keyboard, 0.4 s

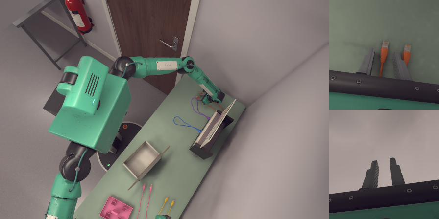R 117 817 -182, 95 32 -3, 3 0 100, 23. L 344 1371 632, -46 82 34, 60 0 80, 36. Base. Camera 1396, 4 93 36, 100 -4 0

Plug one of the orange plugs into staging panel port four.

L> a1 f8 w1
